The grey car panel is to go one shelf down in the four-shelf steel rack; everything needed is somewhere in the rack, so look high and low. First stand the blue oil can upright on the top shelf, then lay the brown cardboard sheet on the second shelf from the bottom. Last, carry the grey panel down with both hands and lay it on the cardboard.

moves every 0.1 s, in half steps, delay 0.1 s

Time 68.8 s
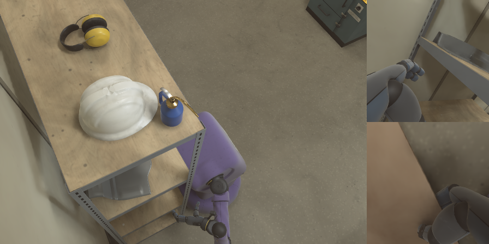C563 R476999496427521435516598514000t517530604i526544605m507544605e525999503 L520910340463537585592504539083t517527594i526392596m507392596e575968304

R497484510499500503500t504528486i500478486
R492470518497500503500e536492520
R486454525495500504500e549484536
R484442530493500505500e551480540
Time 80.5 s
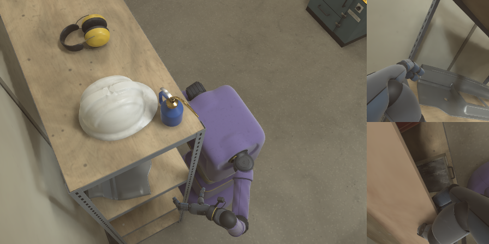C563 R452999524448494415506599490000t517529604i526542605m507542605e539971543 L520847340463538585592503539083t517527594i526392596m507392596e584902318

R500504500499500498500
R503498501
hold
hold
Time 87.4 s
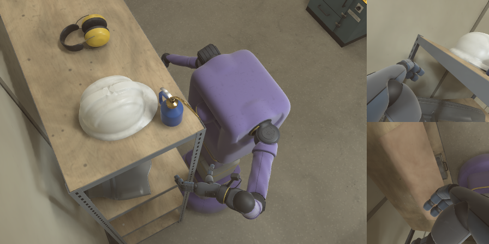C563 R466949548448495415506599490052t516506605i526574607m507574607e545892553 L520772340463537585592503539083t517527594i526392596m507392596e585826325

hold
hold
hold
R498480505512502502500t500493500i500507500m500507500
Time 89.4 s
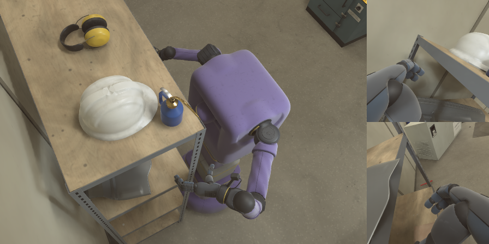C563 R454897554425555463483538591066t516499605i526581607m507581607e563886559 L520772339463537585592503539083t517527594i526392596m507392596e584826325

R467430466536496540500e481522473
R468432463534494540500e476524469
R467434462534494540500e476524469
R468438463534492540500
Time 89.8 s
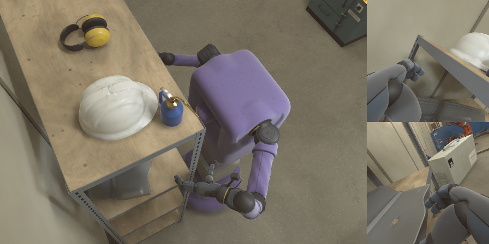C563 R446881547413540473473506596066t516499605i526581607m507581607e559891554 L520772339463537585592503539083t517527594i526392596m507392596e584826325

R468440463533490538500
R470446465532486537500
R473450466534482536500
R478458468534480536500e484510487
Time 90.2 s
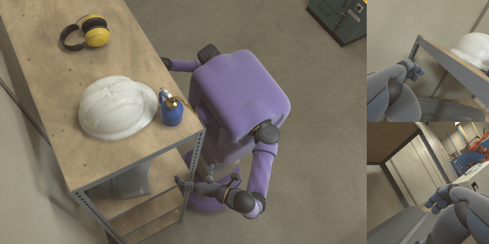C563 R439868538406521473468474591066t516499605i526581607m507581607e554895548 L520772339463537585592503539083t517527594i526392596m507392596e585826325

R483464468535478533500e484510483
R485468469534476531500e483512474
R489472472534474530500e479518459
R491480473535472527500
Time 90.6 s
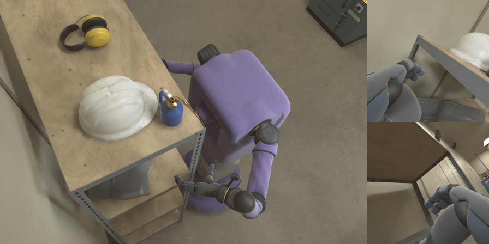C563 R434860531408506461465443575066t516499605i526581607m507581607e550897544 L520772339463537585592503539083t517527594i526392596m507392596e585826325

R493484473536470524500
R494488474535470522500
R497488476535468522500
R497488477536468524500
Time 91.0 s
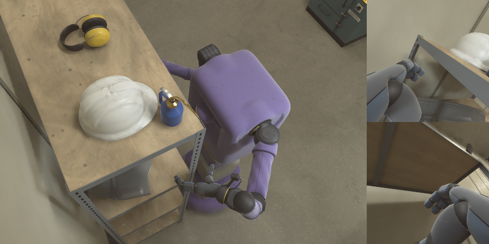C563 R432857524418502443464421549066t516499605i526581607m507581607e543901533 L520772339463537585592503539083t517527594i526392596m507392596e584826325

R498488479536468524500
R497488477535468522500
R497488476535468522500
R497490471537470522500
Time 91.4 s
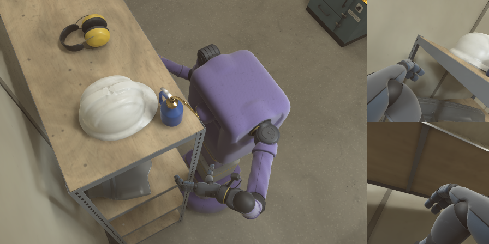C563 R431855518433507426471406518066t516499605i526581607m507581607e532899536 L520772339463537585592503539083t517527594i526392596m507392596e585826325

R498492468539472521500
R500494468541472520500
R501494465541472520500e446464531
R500498463542476518500e450464527
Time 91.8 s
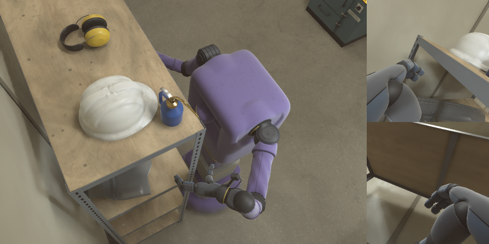C563 R431854511448520417486402485066t516499605i526581607m507581607e521893544 L520772339463537585592503539083t517527594i526392596m507392596e585826325

R500500459544478517500
R505504455544480519500
R507508454546484518500
R510512451548488517500
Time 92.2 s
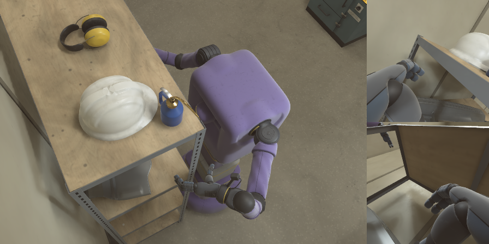C563 R431855502459540418504411454066t516499605i526581607m507581607e512885550 L520772340463537585592503539083t517527594i526392596m507392596e585826325

R511516448547490515500
R512518445549492515500e473468518
R512520445550494516500
R514520445550494516500
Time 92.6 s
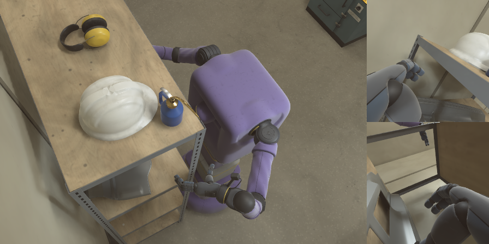C563 R433860491459562434519435427066t516499605i526581607m507581607e506877556 L520772340463537585592504539083t517527594i526392596m507392596e585826325

R514522445549494515500
R513522447545496516500
R513520452543496515500
R511516459535496512500
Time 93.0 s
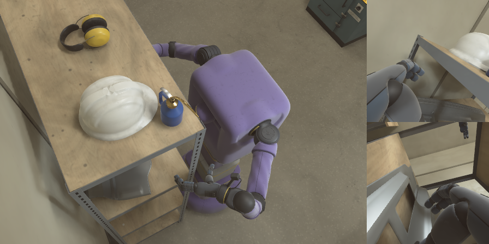C563 R435866480453577458528468410066t516499605i526581607m507581607e499868558 L520772340463537585592503539083t517527594i526392596m507392596e585826325

R509512470525498509500
R507506484515498505500
hold
R503496501500500500500
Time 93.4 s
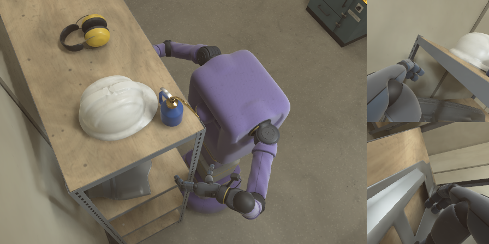C563 R436869474448581473532489406066t516499605i526581607m507581607e493864556 L520772339463537585592503539083t517527594i526392596m507392596e585826325

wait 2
R503498501
hold
R504498500
R504498500
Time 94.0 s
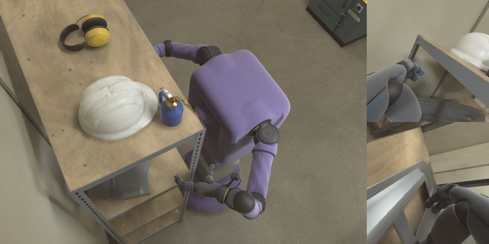C563 R436869474448581473532489406066t516499605i526581607m507581607e493864556 L520772339463537585592503539083t517527594i526392596m507392596e585826325

hold
hold
R495518493
R487538488500498500500
R481546484
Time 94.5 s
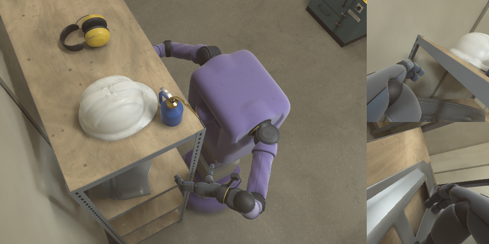C563 R436870473448581473532489406066t516499605i526581607m507581607e493865555 L520772340463537585592503539083t517527594i526392596m507392596e585826325

R477544486
R475544486
R475542486
R478534488
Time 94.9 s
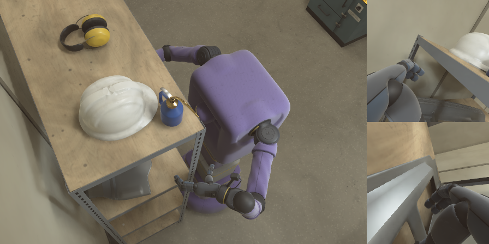C563 R430881470449581473533489406066t516499605i526581607m507581607e493869550 L520772339463537585592503539083t517527594i526392596m507392596e585826325

R484526492
R492514497
hold
R503498501
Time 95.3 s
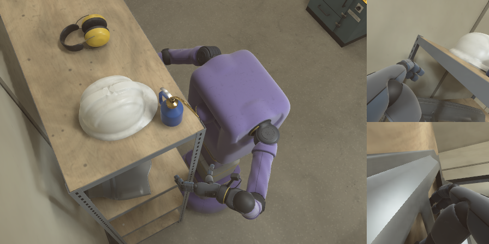C563 R426887467449581473533489406066t516499605i526581607m507581607e492871546 L520772339463537585592503539083t517527594i526392596m507392596e585826325

L503498503
Rt500506500i500495500m500495500
hold
Rt500506500i500495500m500495500
Rt500506500i500495500m500495500
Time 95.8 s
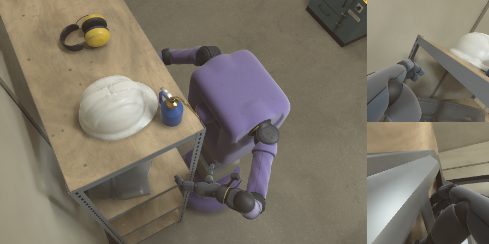C563 R426887467449581473533489406057t517504605i526577607m507577607e492871546 L520772340463537585592503539083t517527594i526392596m507392596e585826325

Rt500505500i500495500m500495500
Rt500505500i500495500m500495500
Rt500505500i500495500m500495500
Rt500505500i500495500m500495500
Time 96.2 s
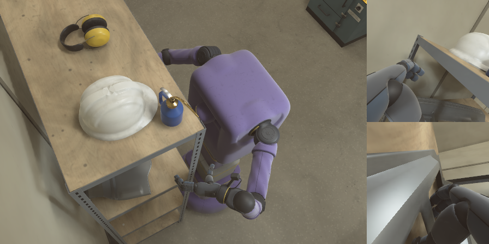C563 R426887467449581473533489406046t517509605i526571607m507571607e492871546 L520772340463537585592503539083t517527594i526392596m507392596e585826325

Ri500495500m500495500
Rt500504500i500495500m500495500
Rt500504500i500495500m500500499
Rt500504500i500495500m500501500
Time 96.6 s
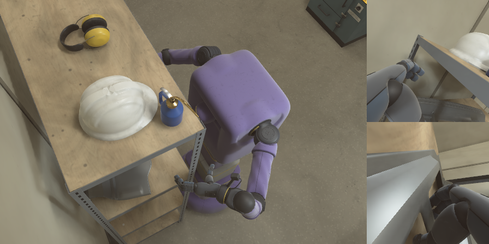C563 R426887467449581473533489406037t517514605i526567607m507567607e492871546 L520772339463537585592503539083t517527594i526392596m507392596e585826325

Rt500504500i500494500
Rt500504500
hold
Rt500503500
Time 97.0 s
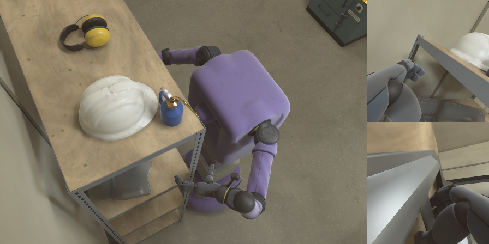C563 R426887467449581473533489406032t517519605i526566607m507566607e492871546 L520772339463537585592503539083t517527594i526392596m507392596e585826325

Rt500503500
Rt500503500
Rt500499500i500499499m500499499
Rt501511497i500489497m500493498
Rt502525491i500480493m500488497
Rt504534484i500473489m500484495
R501494508498498501500t503529487
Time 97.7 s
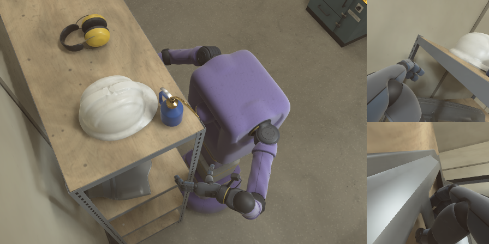C563 R426888467449581473533489406023t518525604i526564606m507564606e492871546 L520772339463537585592503539083t517527594i526392596m507392596e585826325

R500486526498492501500t502525489i500476489m500486495
R501480549499488503500t499520492i500478491m500487496
R499478567499484503500t498519492m500489497e505486522
R502478573499482503500m500489497
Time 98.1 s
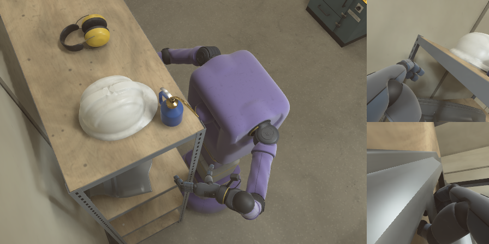C563 R426889471451582470538489408011t521533602i526560605m507560605e493871548 L520772339463537585592503539083t517527594i526392596m507392596e585826325

R508478568498484501500t497521491m500488497
R519482563500486500500
R533484556503488501500
R543486552503488501500
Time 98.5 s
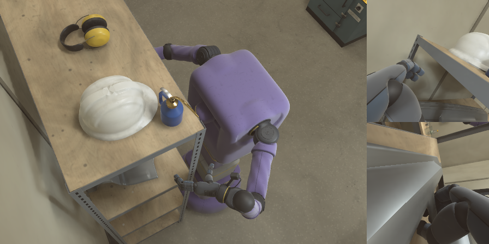C563 R427888485455581462550487414010t522533602i526558605m507558605e496868555 L519772340463537585592503539083t517527594i526392596m507392596e585826325

R550486549502490499500
R551488546503492501500
R552488543503492501500t495521490m500490496
R552488543503492501500e535492533
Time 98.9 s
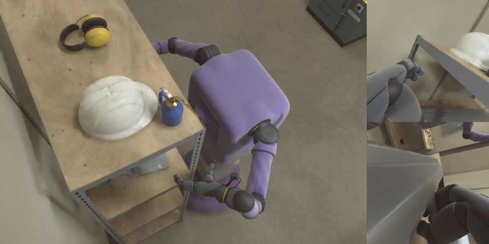C563 R436888496458581459556488418009t522533602i526558605m507558605e503866564 L520772340463537585592503539083t517527594i526392596m507392596e585826325

R555488540502492499500
R558488537504494498500
R561486533504496500500t494520491
R561486529
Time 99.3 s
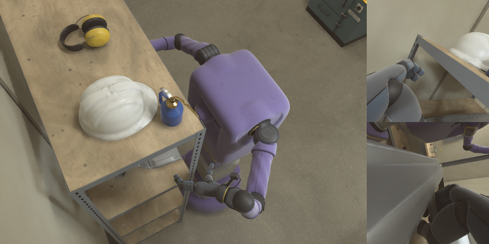C563 R447888504460581456561487421008t522533602i526557605m507557605e512865571 L519772340463537585592503539083t517527594i526392596m507392596e585826325

R561488527503498501500t501521489i500481491m500491497
R561488527501496502500
R553488524
R542488518503498501500
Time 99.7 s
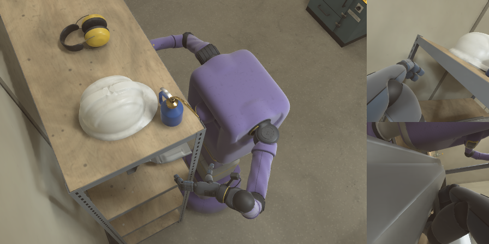C563 R459888510461581456562488423000t521539600i526552603m507552604e524867575 L520772340463537585592503539083t517527594i526392596m507392596e585826325

R525488509
R512488504
hold
hold
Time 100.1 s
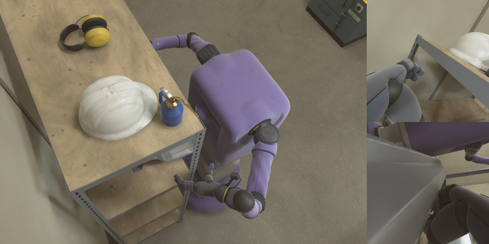C563 R464888512462581456563488423000t522539600i526552603m507552603e528868575 L520772340463537585592503539083t517527594i526392596m507392596e585826325

R505490502501500502500t499514494i500488495m500496499 L529500512500498504500t500497503i500507505m500507505
R504492500t499505498i500496498m500499499 L551504525497498508500t500490507i500513508m500513508
R504492500t500499500i500501500m500501500 L568508535496498510500t500489507i500513508m500513508
R504492500t500497500i500503500m500503500 L576508538496498512500t500491505i500512506m500512506
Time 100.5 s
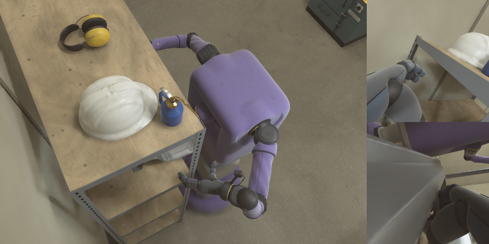C563 R464888512462581456563488423000t523538600i526552604m507552604e529869575 L524773343461537584592506539083t517524597i526397600m507397600e588829324

R504492500t499497500i500504500m500504500 L579508539495498515500t500494503i500511503m500511503
R504494500t495477504i500517502m500517502 L577508540495498515500t500496503i500511502m500511502
R504492500t491466503i500522502m500528501 L578508542495496513500t500495503i500507501m500507501
Rt490465501i500520501m500529500 L578506544495496513500t500494502i500505500m500505500e538528502
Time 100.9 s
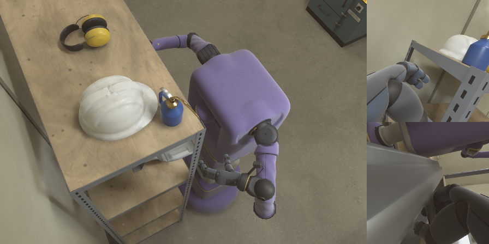C563 R464888513461581456563488423019t525527603i526561605m507561605e529869575 L539775352456536582590517541083t517515602i526412606m507412606e600836323

Ri500511500m500514500 L572504549494498511500t500494502i500501500m500501500
Rt499494500m500503500 L561500559493498509500t500490503i500507501m500504501
Rt501503500i500498500 L550492570492498507500t500494501i500501500m500501500
Rt502505501 L540486577491498506500t500488502i500507500m500504500
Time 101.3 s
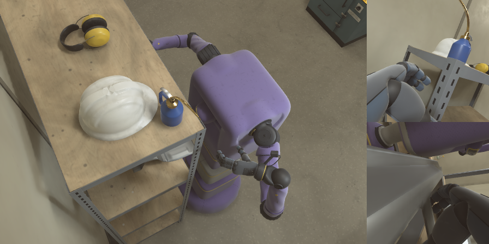C563 R464887512461581456563489423073t515494604i526582606m507582606e528868576 L554776362450536579586527543076t517508605i526417607m507417607e607840324

L525480583488496503500t500479502i500513499m500506500
L512476583488496498500t500501500i500498500m500498500
Rt500501500 L502476573490498497500t500506499
L494478561493498499500
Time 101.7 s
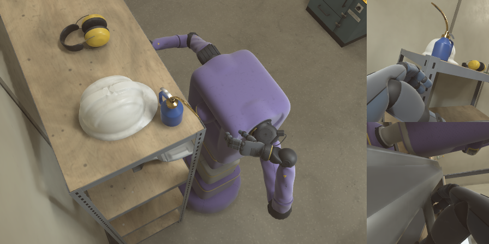C563 R464888512461581456563489423067t517499605i526581606m507581606e528868576 L559773379447541574585531543053t517492608i526424607m507424607e613829322

R503496501 L489478558492496497500e454434499
R507482508 L487472570490496496500t500502499e416416506
R516466517 L485468580490496496500e416404517
R524452527 L486468583490496496500e428400529
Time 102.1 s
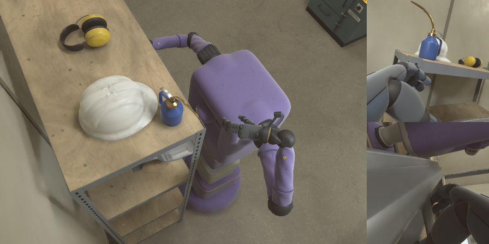C563 R465886513461581456563489423066t517500605i526581606m507581606e529868576 L556769392447547570585532543070t517502606i526417607m507417607e605813323

R534442531499500503500 L490472577490496497500e446408537
R544442534492502512500 L492476566490496497500e465422536
R552452533486506523500 L496480549e478442531
R554470526482506531500 L500488526497498499500
